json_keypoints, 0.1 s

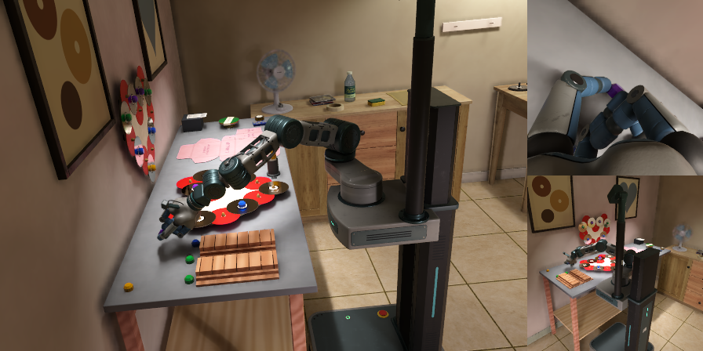R 726 55 48, 73 -15 -67, -21 -98 -1, 22, tips 0 -21 157, -23 0 97, 0 20 162, 14 0 130. Base. Camera 390 1329 793, -1 -91 -41, -100 5 -9
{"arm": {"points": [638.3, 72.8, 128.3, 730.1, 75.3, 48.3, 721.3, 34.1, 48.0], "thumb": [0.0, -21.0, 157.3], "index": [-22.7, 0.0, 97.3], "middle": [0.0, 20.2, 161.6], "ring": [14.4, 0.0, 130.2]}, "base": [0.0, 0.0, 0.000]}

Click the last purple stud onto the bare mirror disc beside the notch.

{"arm": {"points": [622.8, 66.9, 142.2, 715.0, 70.1, 64.2, 711.6, 43.3, 63.8], "thumb": [0.0, -17.1, 156.9], "index": [-23.3, 0.0, 98.7], "middle": [0.0, 15.1, 159.6], "ring": [17.7, 0.0, 127.0]}, "base": [0.2, 0.0, 0.000]}
